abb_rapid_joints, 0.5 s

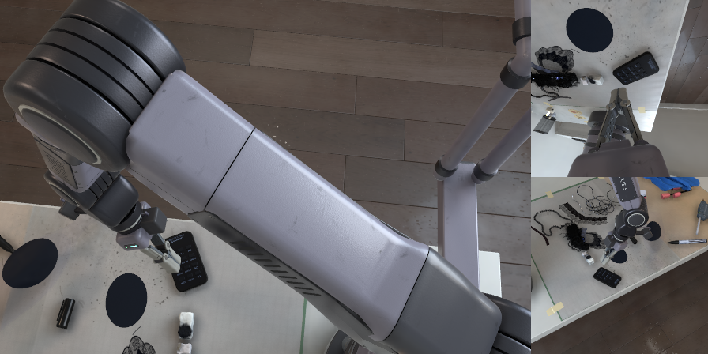R joints 23 56 108 5 41 -33, 315 -119 72, -36 22 -90, 5 -97 -26, 0. Camera 172 46 813, 4 -37 -93, -99 -11 0
MoveAbsJ [22.8,56.0,108.3,5.4,40.8,-33.5], vmax, fine, tool0;
g_MoveTo 0.0;

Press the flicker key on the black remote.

MoveAbsJ [22.4,57.8,108.4,6.1,39.9,-34.1], vmax, fine, tool0;
g_MoveTo 0.2;
